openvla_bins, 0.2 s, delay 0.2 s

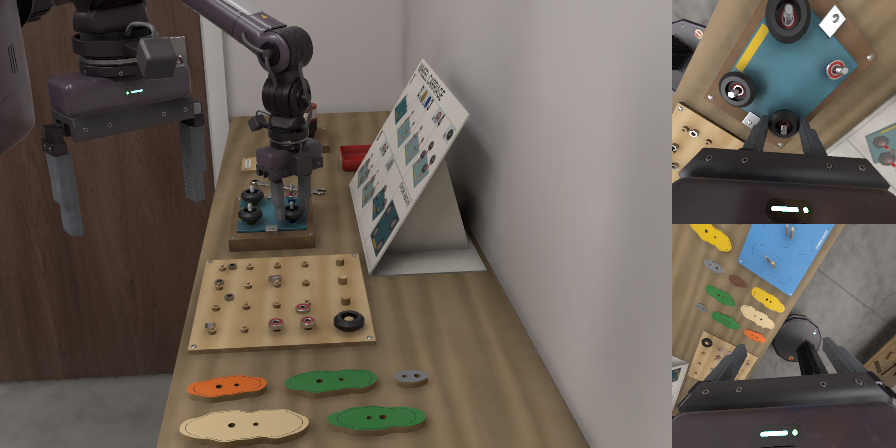R -181 -19 712, 2 92 39, -77 26 -59, 110. L -78 -25 1398, 2 92 40, 78 -26 57, 43. Base. Camera 571, -2 -92 -39

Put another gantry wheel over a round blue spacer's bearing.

128 128 128 128 128 128 255 128 128 128 128 128 128 134 128 128 128
